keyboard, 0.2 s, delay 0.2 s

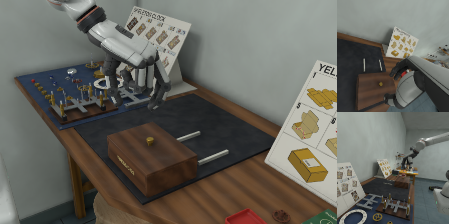R -73 348 751, 0 100 0, 100 0 -9, 60, tips 22 26 177, 34 107 178, 9 107 178, -14 57 94, -30 56 84. Base. Camera 555, 0 45 89, 100 -1 0

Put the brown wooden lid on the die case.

esc
